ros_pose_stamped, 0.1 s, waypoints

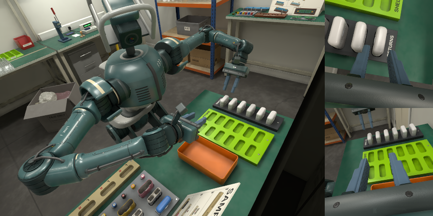R 389 -47 190, -1 94 -34, 100 1 1, 36. L 331 302 80, 1 -61 -79, -100 0 -1, 32. Base. Camera 667 -430 643, -59 50 -63, 73 67 -15
right_pose: {position: {x: 0.3889, y: -0.0467, z: 0.1903}, orientation: {x: -0.573, y: -0.585, z: -0.408, w: 0.404}}
right_gripper: {position: 0.0355}
left_pose: {position: {x: 0.3312, y: 0.3019, z: 0.0802}, orientation: {x: 0.668, y: -0.671, z: 0.232, w: 0.223}}
left_gripper: {position: 0.0318}
base: {forward: 0.0000, left: 0.0000, turn_left: 0.000}

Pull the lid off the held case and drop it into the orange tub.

right_pose: {position: {x: 0.3889, y: -0.0456, z: 0.1899}, orientation: {x: -0.575, y: -0.582, z: -0.407, w: 0.407}}
left_pose: {position: {x: 0.3314, y: 0.3021, z: 0.0806}, orientation: {x: 0.664, y: -0.676, z: 0.229, w: 0.222}}
base: {forward: 0.0004, left: -0.0008, turn_left: 0.000}
